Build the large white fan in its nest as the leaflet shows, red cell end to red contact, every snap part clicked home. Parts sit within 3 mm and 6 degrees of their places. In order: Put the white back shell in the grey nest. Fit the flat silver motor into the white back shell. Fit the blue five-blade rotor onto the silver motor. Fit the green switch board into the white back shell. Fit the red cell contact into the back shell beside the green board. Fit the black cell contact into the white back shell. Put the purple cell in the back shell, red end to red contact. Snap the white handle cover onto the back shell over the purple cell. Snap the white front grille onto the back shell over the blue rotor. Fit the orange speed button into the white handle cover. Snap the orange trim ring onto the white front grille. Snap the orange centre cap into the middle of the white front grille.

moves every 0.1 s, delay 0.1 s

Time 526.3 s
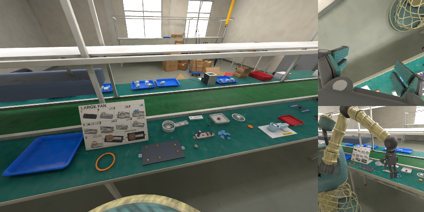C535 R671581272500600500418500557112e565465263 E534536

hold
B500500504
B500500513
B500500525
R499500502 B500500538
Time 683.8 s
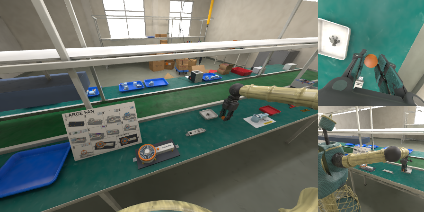C535 R624637401501600500531500405033e667542295 E490536

R454503480e497496503
R454503479e495493505
R455503479e493491508
R454502479e491489510
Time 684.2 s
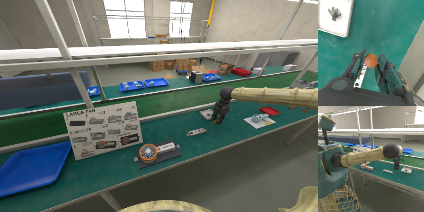C535 R605638392501600500531500405033e666538298 E490536

R451500479e488485512
R449499479e485485515
R450499479e483485517
R451500479e481484519
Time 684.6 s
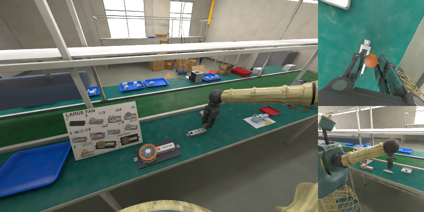C535 R584638383501600500531500405033e660531304 E490536

R452501480e479483520
R451501480e476483522
R450500479e474483523
R450499479e471483524
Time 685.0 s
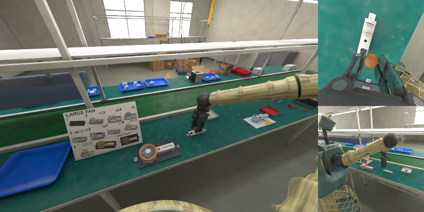C535 R563638375501600500531500405033e649523314 E490536

R451500479e469484524
R451500479e467484524
R450500479e464485525
R450500479e461486525
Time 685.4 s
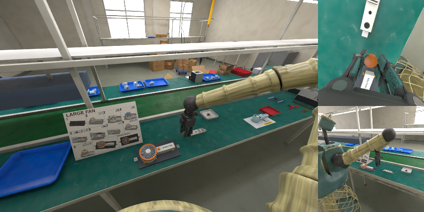C535 R542638365501600500531500405033e633515325 E490536

R451500480e459486524
R451500480e457487523
R450500479e455488522
R450500479e453490521
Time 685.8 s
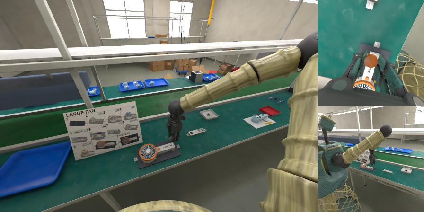C535 R520638357501600500531500405033e614509335 E490536

R450500479e452490520
R451500479e451492518
R452501480e450493516
R452502480e450495514
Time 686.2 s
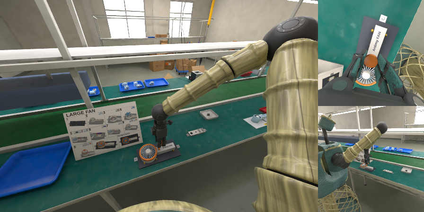C535 R499638348501600500531500405033e591505343 E490536

R455505482e453499513
R469510488e464503510
R484514494
R494510497
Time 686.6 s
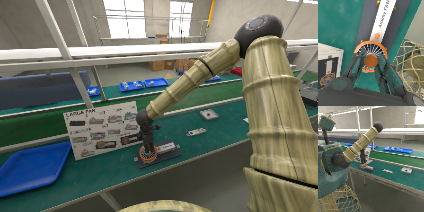C535 R486642342501600500531500405033e575505348 E490536

hold
hold
hold
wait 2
R500500501
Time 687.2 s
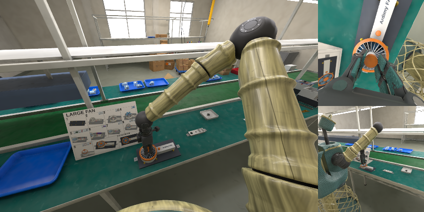C535 R485643342500600500531500405033e574505348 E490536

R501500502
hold
R500500500
hold
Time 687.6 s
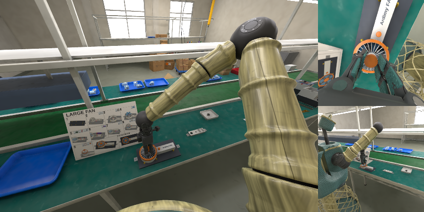C535 R486643342500600500531500405033e575505348 E490536

hold
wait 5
R500501500
R500503500
R501505500
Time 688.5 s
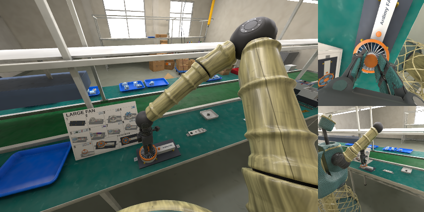C535 R486643342500600500531500405033e574506348 E490536

R501506500
R500505499
R500505499
R500506500
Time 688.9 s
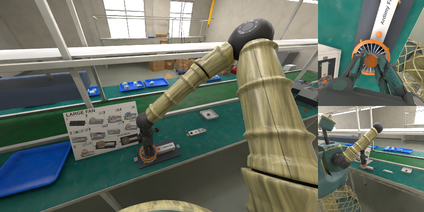C535 R486646342500600500531500405033e573506349 E490536

R500504500
hold
hold
hold
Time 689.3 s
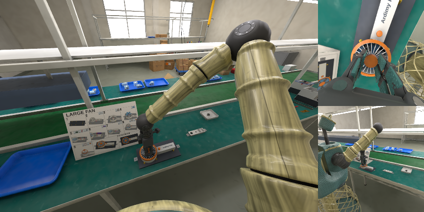C535 R486647342500600500531500405033e572507349 E490536

R500502500
R500504500
R500504500
R500506500
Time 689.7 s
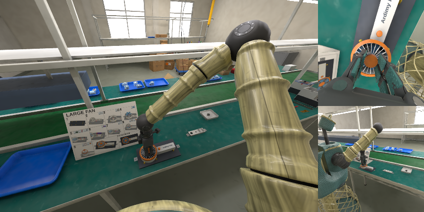C535 R486648343500600500531500405033e572507350 E490536

R500508500
R500509500
R500509500
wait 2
R500504500e502506504
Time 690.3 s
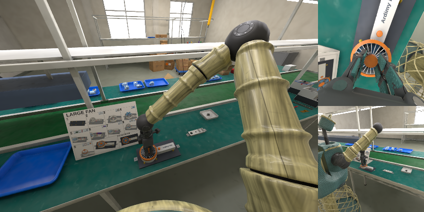C535 R486648343500600501531500405033e572507350 E490536

R500501500499500500513e503504502
R500500500e501501500
hold
hold
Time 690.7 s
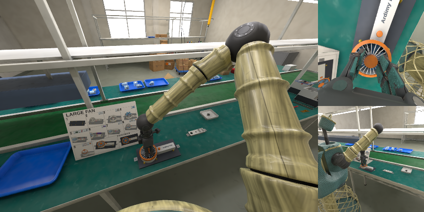C535 R486648342500600499531499405046e573508350 E490536

hold
hold
R499490500
R499480500500500500534
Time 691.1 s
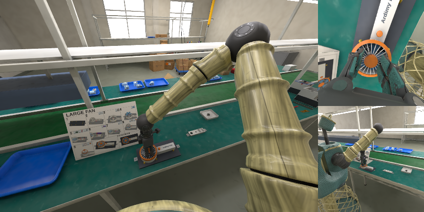C535 R486646342500600500531500405046e574507349 E490536

R500469499e516486488
R500461499e520484485
R500458500e521483483
R500460500e518485484
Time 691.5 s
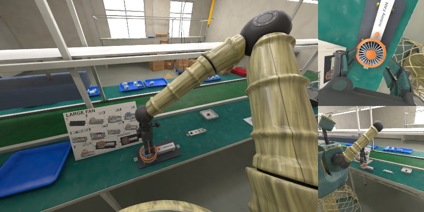C535 R486631342500600500531500405080e581500343 E490536

R500468500e514489487
R499479500e509493492
R500490500e504498497
Re501500499
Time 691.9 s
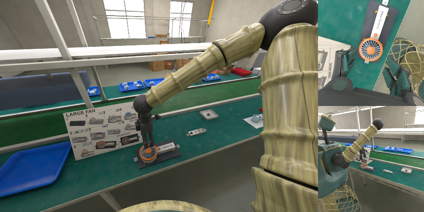C535 R486620342500600500531500405080e586497339 E490536

hold
hold
hold
hold
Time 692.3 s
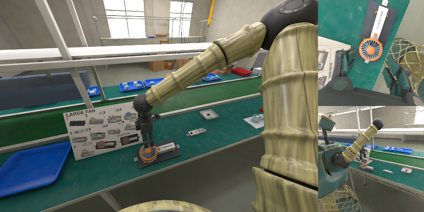C535 R486620342500600499531499405080e586497339 E490536

hold
hold
hold
hold
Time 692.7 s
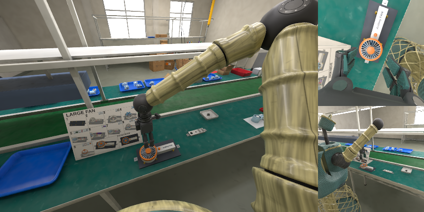C535 R486620342500600499531499405080e586497339 E490536

hold
hold
hold
hold
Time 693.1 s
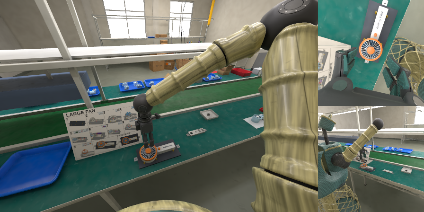C535 R486620342500600499531499405080e586497339 E490536

done
